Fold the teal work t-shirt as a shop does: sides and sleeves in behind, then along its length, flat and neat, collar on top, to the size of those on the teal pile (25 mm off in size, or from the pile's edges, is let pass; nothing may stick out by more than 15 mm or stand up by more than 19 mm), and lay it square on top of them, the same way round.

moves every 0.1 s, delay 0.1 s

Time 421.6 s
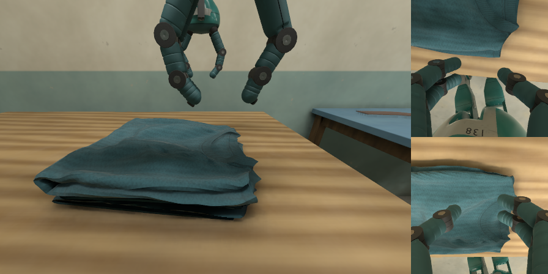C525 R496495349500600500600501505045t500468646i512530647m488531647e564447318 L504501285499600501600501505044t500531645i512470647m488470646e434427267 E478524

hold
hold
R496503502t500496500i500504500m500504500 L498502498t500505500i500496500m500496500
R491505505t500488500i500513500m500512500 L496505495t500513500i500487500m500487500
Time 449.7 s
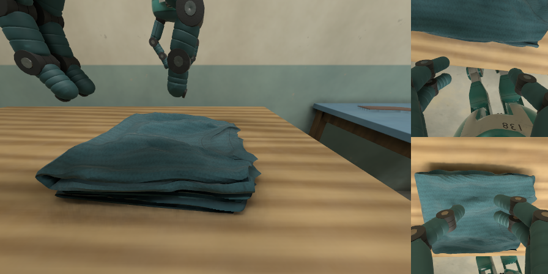C526 R480493350500600500600500505036t500473645i512526647m488526647e547447318 L482499278500600501600500505072t500545645i512455647m488456647e413424258 E478526

E555444
E552448
hold
hold
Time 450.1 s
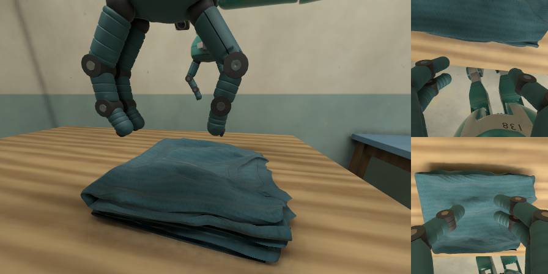C516 R504498350500600500599500486036t500473645i512526647m488526647e563452307 L493504280500600501599500487072t500545645i512455647m488456647e421429273 E489515

hold
hold
hold
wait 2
R502499498t500492500i500508500m500508500 L499499501t500508500i500493500m500492500
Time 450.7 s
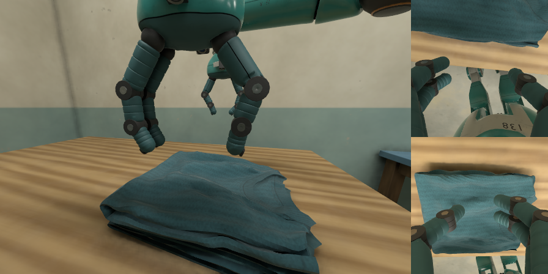C513 R511500350500600500598500481036t500473645i512526647m488526647e568454303 L496506280500600501598500481072t500545645i512455647m488456647e424430277 E492512

R505499495t500484500i500517500m500516500 L497498503t500516500i500485500m500484500
R508498492t500477500i500524500m500523500 L495497504t500523500i500478500m500478500
R510498490t500474500i500527500m500527500 L493497505t500521501i500478500m500478500
R512498488t500473500i500527499m500524500e518495496 L492496507499501500500t500512501
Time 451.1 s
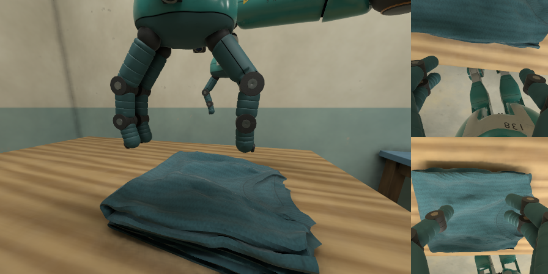C513 R513499347500600500598500481072t500454646i512544647m488543647e571453303 L494505281500600501598500481109t500564646i512438647m488438647e422430277 E492512

R514497485t500475500i500521500m500521500 L491495508t500505500i500492499m500492499e492498496
R516496483t500484500 L490494508t500505499
R517494483i500510500m500511500 L489493509t500503499i500499500
R519497482t500497499m500507499 L488495510m500499500
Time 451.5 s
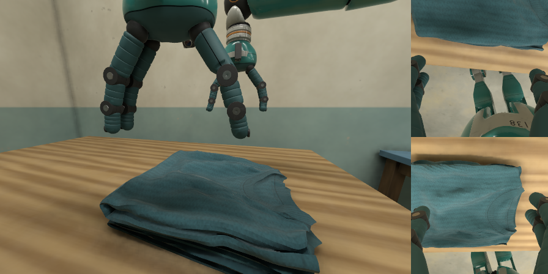C513 R519497342500600501598500481123t500427646i512568647m488567647e580451300 L491502284500600500598500480126t500573646i512427647m488427646e418429275 E492512

R519496481 L487493511
R520496480t500499500 L487493511
R520496480 L488494510
R519496481 L488494510
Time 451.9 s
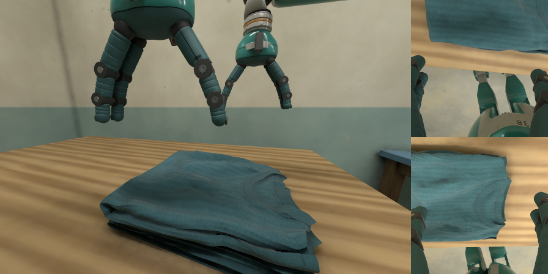C513 R529495332500600501598500481126t500425645i512574647m488574646e591450296 L485499290500600500598500480126t500575646i512426647m488426646e413430273 E492512

R518496482 L488494510
R516496484 L489495509
R515497485 L490495508
R513497487 L492495507
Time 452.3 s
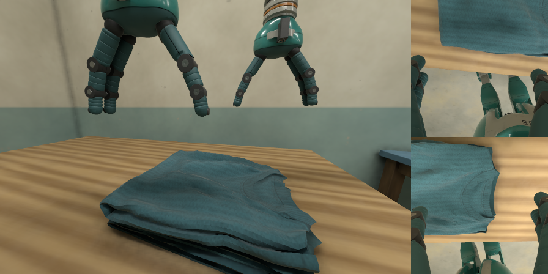C513 R536494325500600500598500481126t500425646i512574647m488574646e600449291 L480497294500600500598500480126t500575646i512426647m488426646e409430272 E492512

R511498489 L494496506
R508498492 L495497504
R506499494 L496498503
R503499497 L498499502
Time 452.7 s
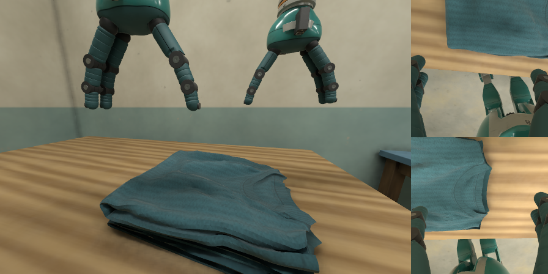C513 R541493320500600500598500480126t500425646i512574647m488574646e606448287 L477495296500600500598500480126t500575646i512426647m488426646e407430271 E492512

hold
hold
hold
B499500500
B493503500
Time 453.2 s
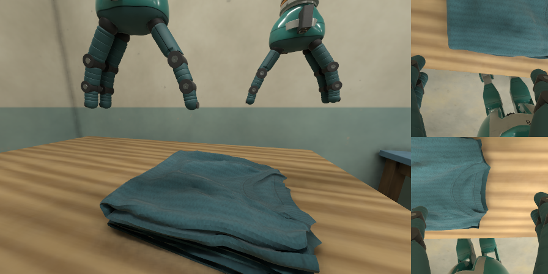C513 R541493320501600500598500481126t500425646i512574647m488574646e606448286 L477495296500600500598500480126t500575646i512426647m488426646e407430271 E492512

R500500499 B481508500
B468513500
B456517500
B449520500
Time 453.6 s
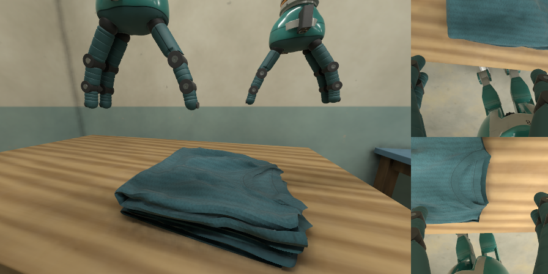C513 R541493320500600499598499481126t500425646i512574647m488574646e606448285 L477495296500600499598500480126t500575646i512426647m488426646e407430270 E492512

B445521500
B445522500
B449520500
B456517500
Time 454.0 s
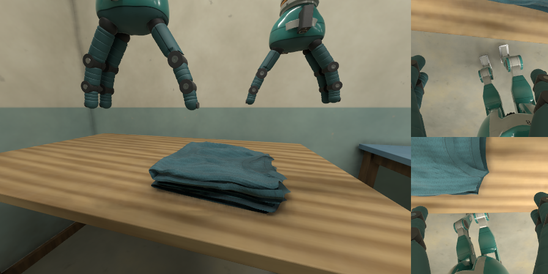C512 R541493320501600500598500481126t500425646i512574647m488574646e606448287 L477495296500600500598500480126t500575646i512426647m488426646e407430271 E492512

B466513500
B478508500
B491503500
hold
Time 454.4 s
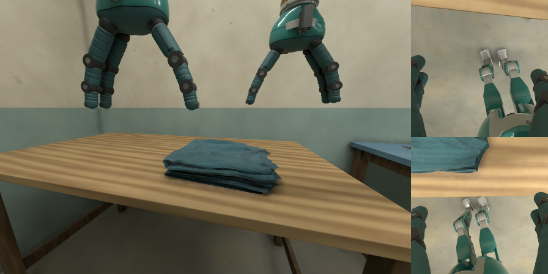C512 R541493320501600500598499481126t500425646i512574647m488574646e607448288 L477495296500600500598500480126t500575646i512426647m488426646e407431272 E492512

hold
hold
hold
hold
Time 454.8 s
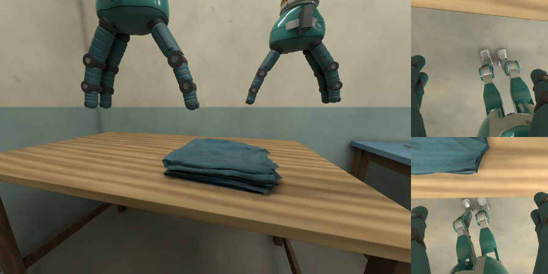C513 R541493320501600500598499481126t500425646i512574647m488574646e606448286 L477495296500600500598500480126t500575646i512426647m488426646e407430270 E492512

hold
hold
hold
hold
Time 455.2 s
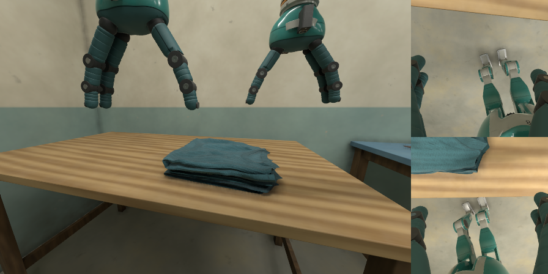C513 R541493320501600500598499481126t500425646i512574647m488574646e606448286 L477495296500600500598500480126t500575646i512426647m488426646e407430270 E492512

hold
hold
hold
hold
